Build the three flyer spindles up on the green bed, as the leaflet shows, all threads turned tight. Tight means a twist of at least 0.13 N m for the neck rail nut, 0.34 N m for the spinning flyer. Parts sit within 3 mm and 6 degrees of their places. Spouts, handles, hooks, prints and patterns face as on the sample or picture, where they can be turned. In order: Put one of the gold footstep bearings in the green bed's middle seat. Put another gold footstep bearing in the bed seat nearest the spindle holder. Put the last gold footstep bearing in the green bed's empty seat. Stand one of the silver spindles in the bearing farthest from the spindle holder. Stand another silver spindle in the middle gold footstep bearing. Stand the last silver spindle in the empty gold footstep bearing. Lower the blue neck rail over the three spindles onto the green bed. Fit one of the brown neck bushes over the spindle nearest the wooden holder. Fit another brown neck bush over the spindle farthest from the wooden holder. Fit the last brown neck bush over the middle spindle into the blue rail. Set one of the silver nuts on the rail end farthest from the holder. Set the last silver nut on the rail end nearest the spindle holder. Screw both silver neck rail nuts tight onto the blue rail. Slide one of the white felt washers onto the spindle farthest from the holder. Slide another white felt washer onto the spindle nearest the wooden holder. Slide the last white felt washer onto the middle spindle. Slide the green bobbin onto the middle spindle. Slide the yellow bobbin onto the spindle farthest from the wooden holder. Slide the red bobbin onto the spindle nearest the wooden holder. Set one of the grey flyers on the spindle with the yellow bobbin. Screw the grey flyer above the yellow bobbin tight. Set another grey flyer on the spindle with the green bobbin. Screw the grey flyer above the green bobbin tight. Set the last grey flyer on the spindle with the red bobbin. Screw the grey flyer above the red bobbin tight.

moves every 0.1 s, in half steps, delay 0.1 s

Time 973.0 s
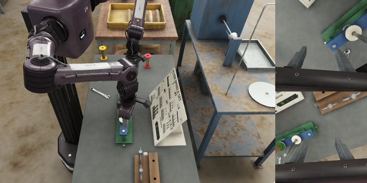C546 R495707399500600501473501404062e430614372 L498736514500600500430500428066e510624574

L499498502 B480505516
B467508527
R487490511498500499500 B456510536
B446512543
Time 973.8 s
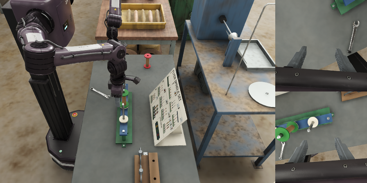C546 R480707435500600500492500400062e422614396 L460735548500600500446500416066e456624611

B460509534
B471507525
B483504514
hold
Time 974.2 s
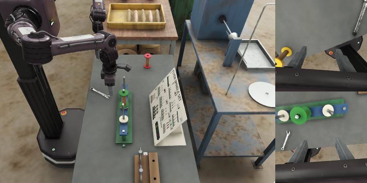C546 R471707449500600500502500400062e418614405 L440735560500600500454500411066e434624621

hold
hold
hold
hold
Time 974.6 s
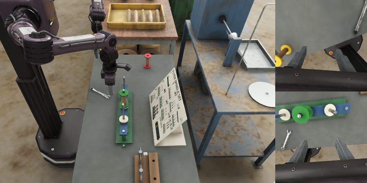C546 R473708449499600500502500400062e418614405 L441736560500600500454500411066e435624620

hold
hold
hold
hold
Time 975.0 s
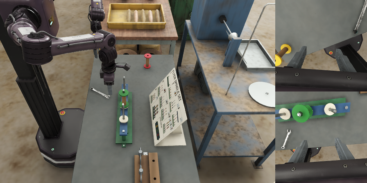C546 R471707449500600500502500400062e417614405 L440735560500600500454500411066e434624621

hold
L496502514500500500503e490512516
L493508533e474524537
L493516560e449528559
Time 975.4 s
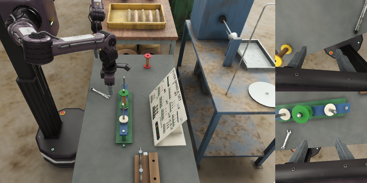C546 R472707449500600500502500400062e417614405 L441736562500600501454500411066e432627625

L492524585e434528570
L493528599e418528576
L493528606e413522566
L491530605e410518559
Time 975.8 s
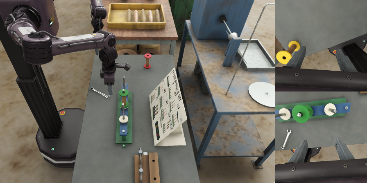C546 R472707449500600500502500400062e417614405 L440740578500600500454500411069e420631637

L492530603e413516548
L493528599e427508535
L493524589e444500523
L495516567e462502513
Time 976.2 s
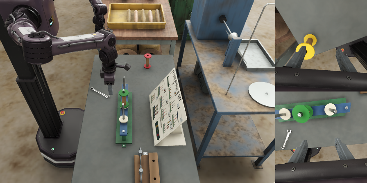C546 R471707449500600500502500400062e417615405 L438748603500600500454500411069e397634649

L496510540e476508506
L495506517
hold
L499498498
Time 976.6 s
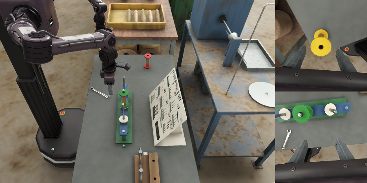C546 R472707450500600500502500400062e418614405 L438750611500600500454500411069e393635650

hold
hold
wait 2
L499498498
hold
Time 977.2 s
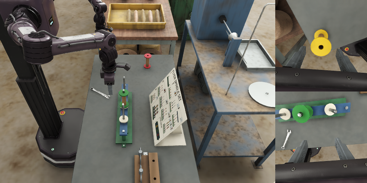C546 R472707449500600500502500400062e418614405 L438750611500600500454500411069e394635650

hold
hold
L498508499498500499500
L496518501
L496528501
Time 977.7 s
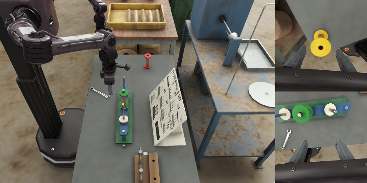C546 R472707449500600500502500400062e418614405 L438751610500600500454500411069e394636650

L498534501
L498528499
L500516500
L498508499
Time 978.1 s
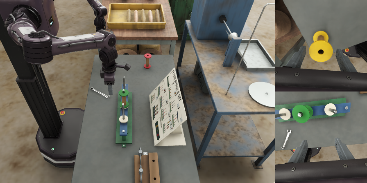C546 R472707449500600500502500400062e418614405 L438758611500600500454500411069e397638649

hold
hold
L498498499500500500481
hold
hold
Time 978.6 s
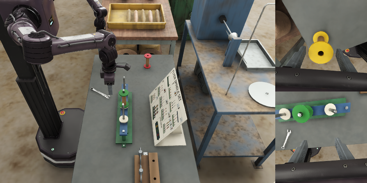C546 R472707449500600500502500400062e418614405 L438759611500600500454499411069e397638649

hold
hold
hold
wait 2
L498490499
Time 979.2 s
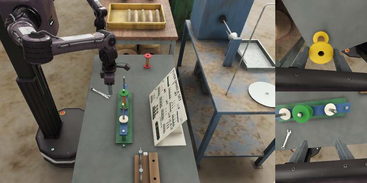C546 R472707449500600500502500400062e418614405 L438759611500600500454499411054e397638649

L498478499
L498464499
L498456499
L498462499
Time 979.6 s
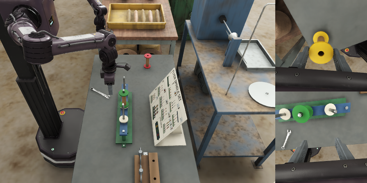C546 R472707449500600500502500400062e418614405 L438753611500600500454500411054e393636650

L499474498
L499486498
hold
hold
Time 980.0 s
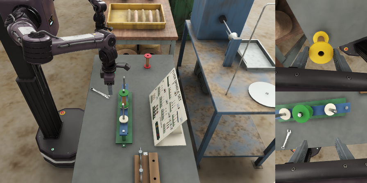C546 R472707449500600500502500400062e418614405 L438748611500600500454499411054e392635650

hold
hold
B503494500
B508484500
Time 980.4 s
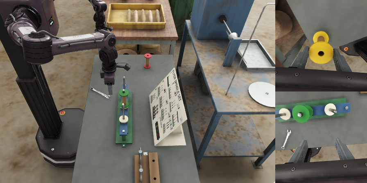C546 R472707449500600500502500400062e418614404 L438749610500600499454499411054e392635650

B514473500
L503496490 B519464500
B524455500
B527448500
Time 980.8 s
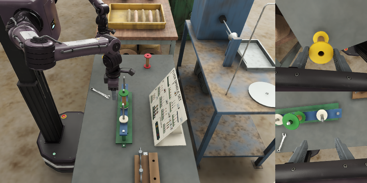C546 R480707434500600500502500400062e426614389 L446749595500600499454499411054e401635635

B529445500
B529444500
B529445500
B527448500
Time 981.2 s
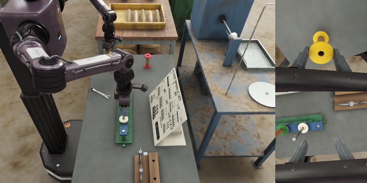C546 R494707410500600500502500400062e440614365 L460748571500600500454500411054e414635611

B525453500
B521460500
B516469500
B511479500
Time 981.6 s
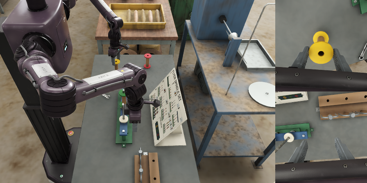C546 R504708391500600501502501400062e450614347 L470748552500600500454500411054e424635593

B505490500
hold
hold
hold
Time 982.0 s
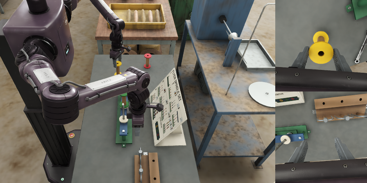C546 R505707390500600500502500400062e451614345 L471748551500600499454499411054e425635591

hold
hold
hold
hold
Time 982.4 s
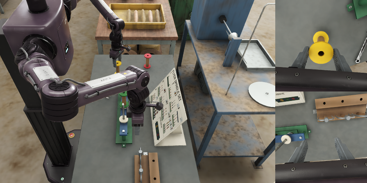C546 R505707389500600500502500400062e451614345 L471748551500600500454499411054e425635591

hold
hold
L500488492
L506476479
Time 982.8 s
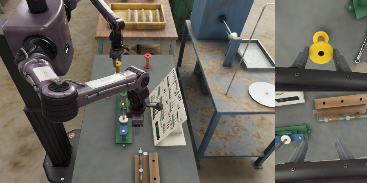C546 R505707390500600500502500400062e451614345 L471748550500600499454499411054e425635590

L511458459
L513442443
L515430434
L516424430
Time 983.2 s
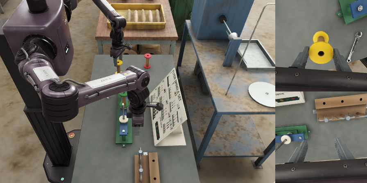C546 R505707390500600500502500400062e451614345 L474736539500600500454500411054e430633589

L519422428
L519424428
Re503498503 L517424428e569464466
L517424426e571442459
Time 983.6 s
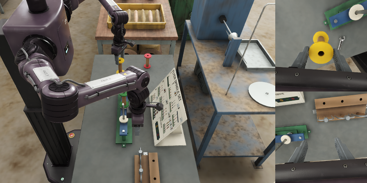C546 R505707389500600500502500400062e451614345 L478719523500600499454500411054e443628584

L519424428e566422451
L516424430e558414443
L515428434e547412440
L513436441500500500500e534424443
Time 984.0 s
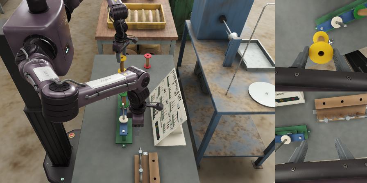C546 R505707389500600500502500400062e451614345 L483703508500600500454500411054e455610572

L511452457e524456457
L507470475e511470474
L503486490
hold
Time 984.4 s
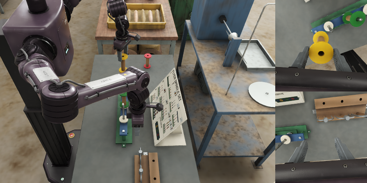C546 R505707389500600500502500400062e451614345 L485696501500600500454500411054e458602566

hold
hold
hold
hold
L498498485
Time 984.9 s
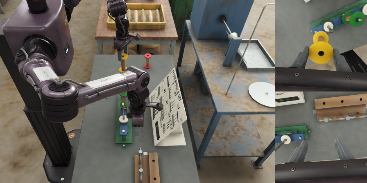C546 R505707389500600500502500400062e451614345 L485696501500600500454500411054e458602566

L500500469
L503500455
L505502450
L501510463
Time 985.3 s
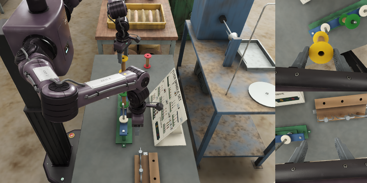C546 R505707389500600500502500400062e451614345 L485696494500600500454500411054e464602558

L498518485
L496520499
L497522503
L497532503
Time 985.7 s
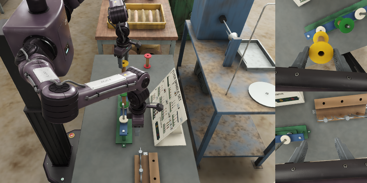C546 R505707389500600500502500400062e451614345 L486700490500600500454500411054e466603556

L498546501
L498564501
L498578501e521538485
L497584503e521542483
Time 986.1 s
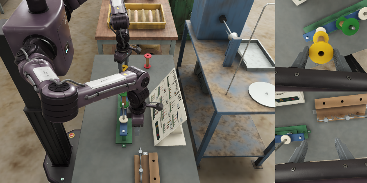C546 R505707389500600500502500400062e451614345 L486712490500600500454500411054e470611553

L497580503e519542484
L498564501
L498544501
L498528501
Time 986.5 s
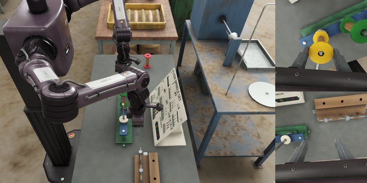C546 R505707389500600500502500400062e451614345 L486728490500600500454500411054e473619550

L498518501
L498508501
hold
hold
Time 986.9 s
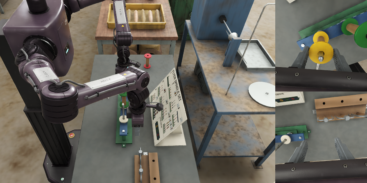C546 R505707389500600500502500400062e451614345 L486732490500600500454500411054e474620550

L498500501
L498500499500500500512
hold
hold
hold
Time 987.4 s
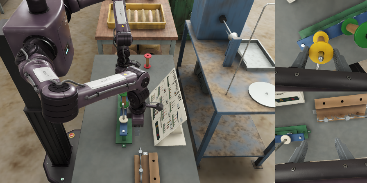C546 R505707389500600500502500400062e451614345 L486732490500600500454500411066e474620550

L498496501
L497482503
L495466505500500500503
L486448515
